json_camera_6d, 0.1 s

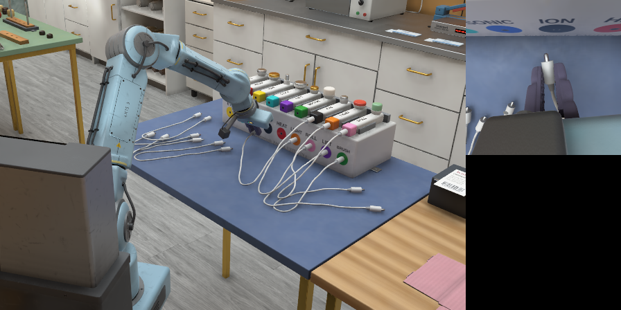R 60 -76 1646, 29 58 77, 82 27 -51, 12. Camera 706, 2 -90 -44
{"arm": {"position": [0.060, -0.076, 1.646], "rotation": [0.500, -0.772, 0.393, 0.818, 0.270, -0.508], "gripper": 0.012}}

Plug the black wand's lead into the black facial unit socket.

{"arm": {"position": [0.068, -0.079, 1.647], "rotation": [0.589, -0.738, 0.330, 0.733, 0.316, -0.603], "gripper": 0.000}}
